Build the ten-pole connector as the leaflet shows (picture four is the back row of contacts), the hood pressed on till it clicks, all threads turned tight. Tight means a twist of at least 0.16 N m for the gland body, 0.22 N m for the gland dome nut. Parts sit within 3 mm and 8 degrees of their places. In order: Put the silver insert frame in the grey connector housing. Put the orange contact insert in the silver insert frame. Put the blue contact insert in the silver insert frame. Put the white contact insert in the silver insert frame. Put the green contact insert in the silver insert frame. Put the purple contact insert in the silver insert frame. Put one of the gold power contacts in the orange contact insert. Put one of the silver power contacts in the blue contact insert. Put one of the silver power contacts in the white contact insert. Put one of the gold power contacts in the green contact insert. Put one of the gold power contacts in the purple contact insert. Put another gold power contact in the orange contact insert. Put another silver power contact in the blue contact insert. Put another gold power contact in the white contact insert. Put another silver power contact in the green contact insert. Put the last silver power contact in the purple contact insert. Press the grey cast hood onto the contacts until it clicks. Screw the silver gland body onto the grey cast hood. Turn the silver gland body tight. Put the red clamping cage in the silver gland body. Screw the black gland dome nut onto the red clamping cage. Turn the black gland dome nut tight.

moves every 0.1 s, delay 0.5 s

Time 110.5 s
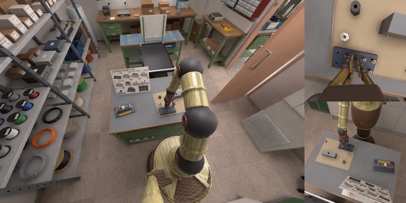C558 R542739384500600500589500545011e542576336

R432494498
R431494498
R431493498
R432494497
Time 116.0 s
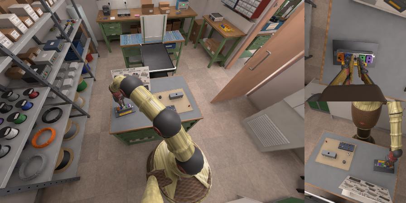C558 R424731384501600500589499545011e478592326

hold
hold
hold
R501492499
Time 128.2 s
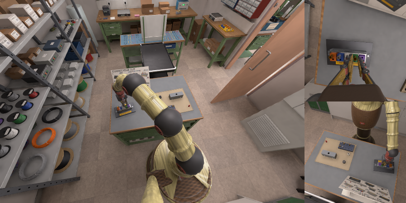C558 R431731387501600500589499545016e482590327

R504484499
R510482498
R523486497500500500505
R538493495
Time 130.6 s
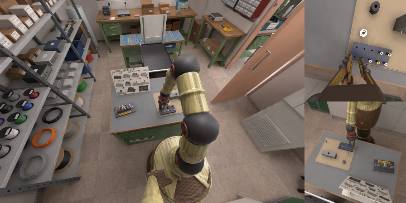C558 R529732373499600500589501545021e534568329

hold
hold
hold
hold
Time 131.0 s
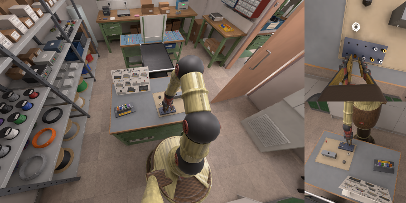C558 R536736372500600500589500545021e539571331

R499499499
hold
hold
hold
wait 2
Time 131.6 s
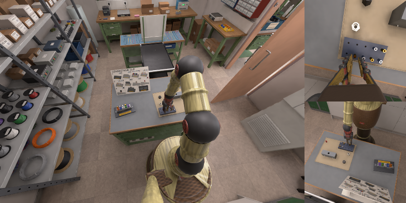C558 R536737372500600500589500545021e539571331

hold
R501502499
R501504499
R501506499
R501506499500500500487
R501507498
R500506499
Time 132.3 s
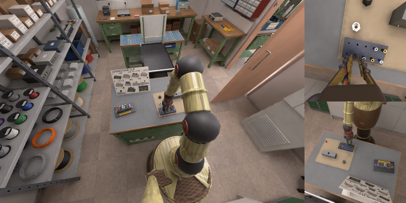C558 R536737372501600500589500545021e538571331

hold
hold
hold
R501499498500500501487
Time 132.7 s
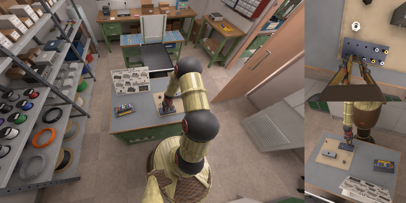C558 R536739372501600500589500545021e538573332

Re499500506
R501499499500500500500
hold
hold
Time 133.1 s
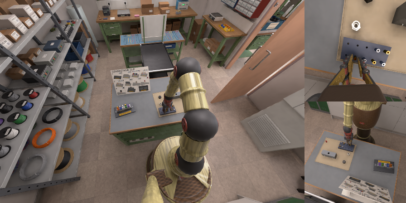C558 R536741372501600500589500545013e538575333

hold
hold
hold
R500491499
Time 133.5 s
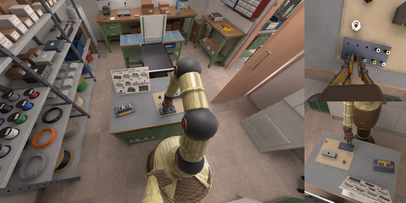C558 R536741372500600500589500545011e539574334

R500484499
R499474499
R496470500
R485472502
R471480504
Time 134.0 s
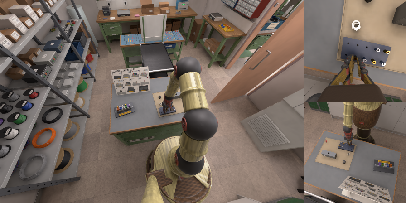C558 R536741372500600500589500545010e538574334

R453487507
R441492510
R434494510
R432493510
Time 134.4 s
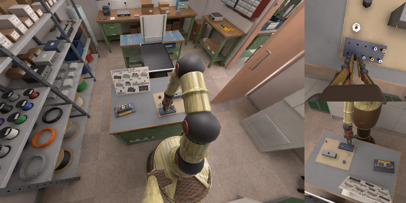C558 R535733372500600500589500545010e538568329

R432493510
R433493510
R433493510
R433493511
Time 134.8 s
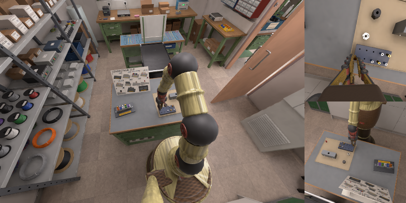C558 R518727375501600500589499545010e528565327

R433493511
R433494511
R436493510501500501500
R441494509
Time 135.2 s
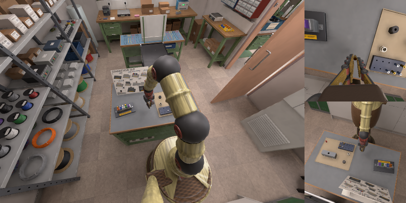C558 R491725380501600500589499545010e513568326

R450496508
R460499506
R473503504
R482506503
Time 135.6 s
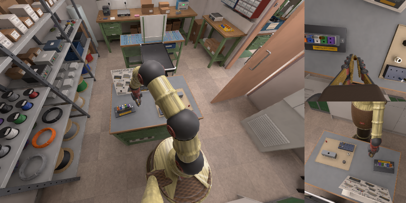C558 R463723385501600499589499545010e499574326

R492506501
R498503500
hold
hold
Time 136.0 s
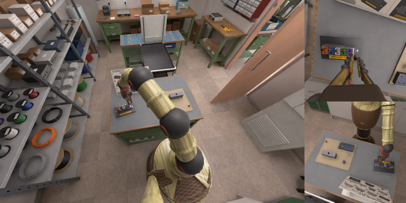C558 R442722388501600500589499545010e489581327

hold
hold
hold
hold
